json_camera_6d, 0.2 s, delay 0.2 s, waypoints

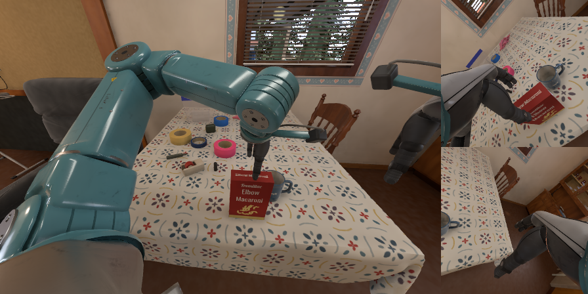R 324 28 270, 0 84 54, 77 -35 54, 96, tips 15 -12 123, 21 106 124, 4 106 125. L 91 43 401, 0 84 55, -9 54 -83, 76, tips 15 -2 125, 23 -93 126, 7 -92 125. Camera 480, 0 -84 -54
{"right": {"position": [0.324, 0.028, 0.270], "rotation": [-0.643, -0.415, 0.644, 0.766, -0.348, 0.540], "gripper": 0.096, "thumb": [0.015, -0.012, 0.123], "index": [0.021, 0.106, 0.124], "middle": [0.004, 0.106, 0.125]}, "left": {"position": [0.091, 0.043, 0.401], "rotation": [0.995, 0.050, -0.081, -0.095, 0.543, -0.834], "gripper": 0.076, "thumb": [0.015, -0.002, 0.125], "index": [0.023, -0.093, 0.126], "middle": [0.007, -0.092, 0.125]}}

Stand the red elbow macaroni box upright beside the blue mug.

{"right": {"position": [0.324, 0.028, 0.270], "rotation": [-0.643, -0.415, 0.644, 0.766, -0.348, 0.540], "gripper": 0.096, "thumb": [0.015, -0.012, 0.123], "index": [0.021, 0.106, 0.124], "middle": [0.004, 0.106, 0.125]}, "left": {"position": [0.090, 0.079, 0.424], "rotation": [0.995, 0.050, -0.085, -0.099, 0.542, -0.835], "gripper": 0.071, "thumb": [0.016, -0.001, 0.125], "index": [0.023, -0.091, 0.126], "middle": [0.006, -0.089, 0.125]}}
